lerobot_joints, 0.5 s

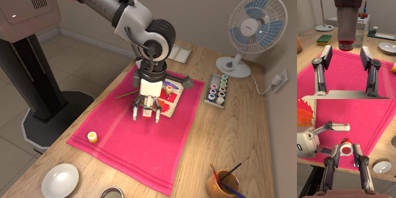R joints 113 -10 48 4 -65 168, 720 -140 923, 0 0 -100, 34 -94 0, 28. L joints 89 -17 49 120 -67 33, 718 -138 869, 33 -94 0, -94 -33 -1, 60. Torso joints 620. Camera 819 -437 1301, -22 64 -74, 91 41 9
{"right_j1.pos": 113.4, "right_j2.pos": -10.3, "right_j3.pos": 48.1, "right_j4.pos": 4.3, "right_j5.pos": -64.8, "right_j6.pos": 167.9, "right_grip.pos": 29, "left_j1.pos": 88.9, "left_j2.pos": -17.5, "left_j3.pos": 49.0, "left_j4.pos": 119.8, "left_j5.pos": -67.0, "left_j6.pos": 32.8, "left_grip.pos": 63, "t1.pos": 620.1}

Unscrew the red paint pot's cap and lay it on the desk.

{"right_j1.pos": 111.8, "right_j2.pos": -10.2, "right_j3.pos": 48.2, "right_j4.pos": 4.2, "right_j5.pos": -62.8, "right_j6.pos": 168.1, "right_grip.pos": 0, "left_j1.pos": 88.8, "left_j2.pos": -17.6, "left_j3.pos": 49.2, "left_j4.pos": 120.6, "left_j5.pos": -66.9, "left_j6.pos": 32.8, "left_grip.pos": 63, "t1.pos": 620.1}
